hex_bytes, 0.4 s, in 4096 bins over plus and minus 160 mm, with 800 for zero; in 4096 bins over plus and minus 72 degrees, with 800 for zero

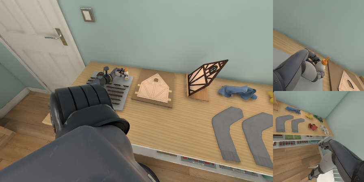R 505 243 -317, 0 100 0, 82 0 58, 96, tips 15 -12 123, 21 106 124, 4 106 125, -13 107 122, -28 104 102. L -85 590 677, 92 34 19, 20 1 -98, 29, tips 15 -22 125, 21 -64 126, 4 -66 125, -13 -63 122, -28 -61 109. Base. Head 55 50. Camera 653, 0 77 64, 100 0 0

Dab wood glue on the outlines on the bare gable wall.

8008008008008008000008008008008008008008008008008008008008008008008C781C7BF7FC7FA80ADAB800800800800800800800800800800800800800800800800800800800800
